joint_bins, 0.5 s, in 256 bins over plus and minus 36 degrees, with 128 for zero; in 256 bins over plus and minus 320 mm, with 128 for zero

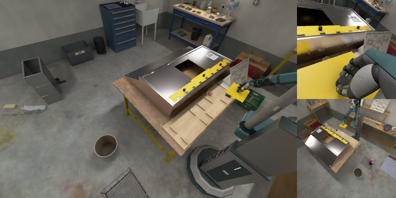R joints -52 0 139 9 30, 284 338 340, -25 18 -95, 87 47 -14, 16, tips 15 32 123, 24 64 125, 6 64 125. Torso joints 721. Base. Camera -832 388 1087, 47 43 -77, 72 -70 5

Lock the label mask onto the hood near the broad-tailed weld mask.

127 128 128 128 128 4 128 128 128 128 128 128 128 128 128 128 188 129 136
